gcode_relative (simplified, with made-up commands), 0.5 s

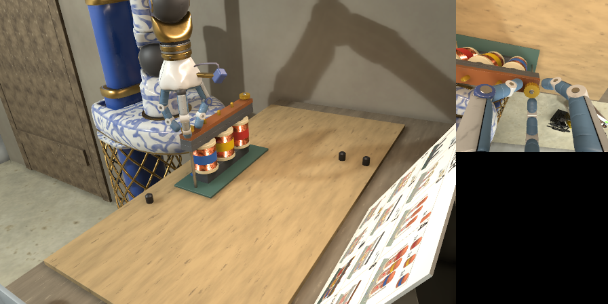R 426 -199 174, 0 0 -100, -16 -99 0, 36, tips 0 -26 146, 23 13 147, -22 13 147. Base. Camera 1045 -655 498, -66 60 -46, 70 71 -9

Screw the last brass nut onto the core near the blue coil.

G91 G1 X0.1 Y-0.3 Z0.5 A-0.1 B0.0 C59.5 S37.0
